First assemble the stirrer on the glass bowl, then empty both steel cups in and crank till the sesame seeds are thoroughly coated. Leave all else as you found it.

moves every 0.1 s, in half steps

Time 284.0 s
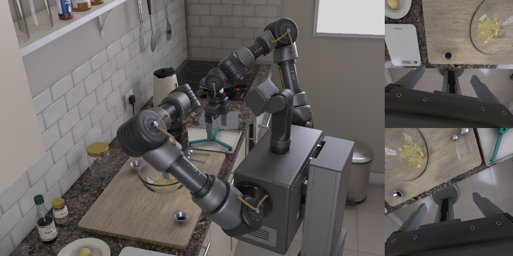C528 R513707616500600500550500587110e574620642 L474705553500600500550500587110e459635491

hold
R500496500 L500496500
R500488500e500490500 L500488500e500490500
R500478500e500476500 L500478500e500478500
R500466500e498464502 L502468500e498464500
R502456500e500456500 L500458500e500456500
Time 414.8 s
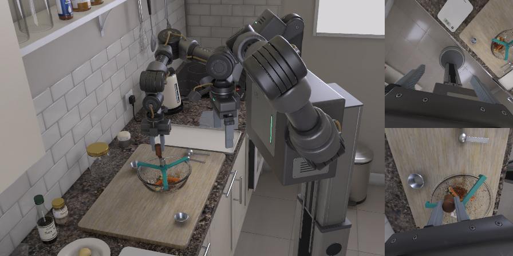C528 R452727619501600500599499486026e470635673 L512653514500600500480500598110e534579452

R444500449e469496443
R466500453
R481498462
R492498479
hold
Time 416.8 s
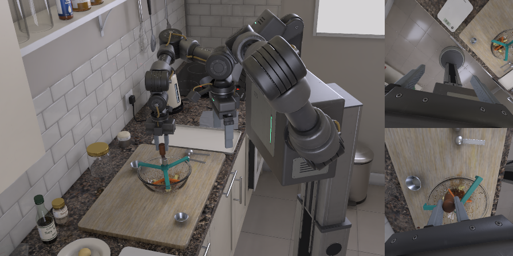C528 R460727621499600500599501485026e472635675 L512653514500600500480500598110e534579452

R596500474e491490485
R581500442e468488449
R561500421e455486416
R532498408
R506498404
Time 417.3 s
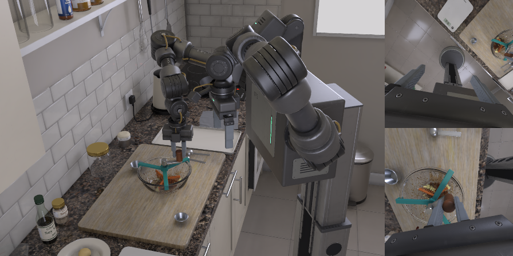C528 R475727607499600501599501486026e464632660 L512653514500600500480500598110e535580452

R476498408
R449500417
R425498440
R409500464e494500479
R400500498e500500502
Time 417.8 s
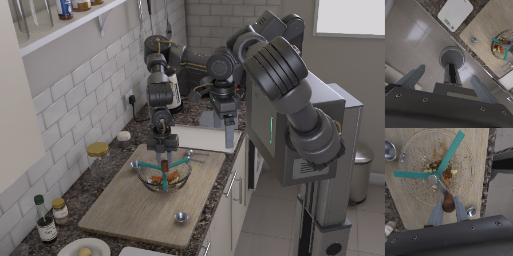C528 R462727589501600501599499485026e459632644 L512653513500600500480500598110e535579452

R402500526e504502522
R419500556e512502547
R437498577e519500562
R468498594e526502574
R496498600e533500585
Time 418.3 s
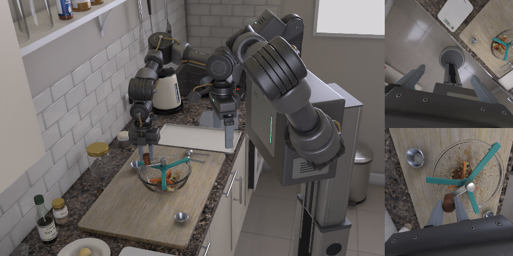C528 R444727605500600500599500485026e462633656 L512653513500600500480500598110e535579452

R528500595e539500587
R553500583e542500580
R579500559
R594500534
R598500502
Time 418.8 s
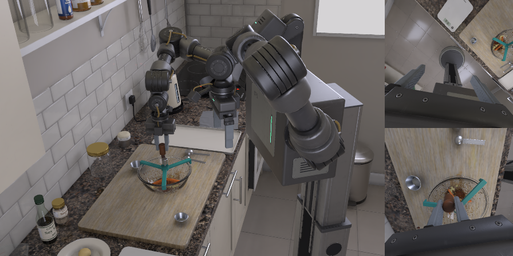C528 R460727621499600500599501485026e472633674 L512653514500600500480500598110e534579452

R594500474
R581500444
R561500423e455484414
R532500408e452484398
R506498402e459488394
